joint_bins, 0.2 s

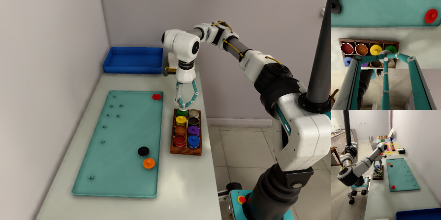R joints 116 70 -84 124 -78 103 -5, 423 -260 113, 0 -2 -100, -51 -86 2, 8, tips 0 -9 198, 8 5 199, -11 6 199. Torso joints 169. Base. Camera 482 488 753, 2 -74 -67, -100 -3 0

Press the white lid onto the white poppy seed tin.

125 140 130 142 128 127 130 32 128 128 128 128 128 128 128 128 128 128 128 128 128
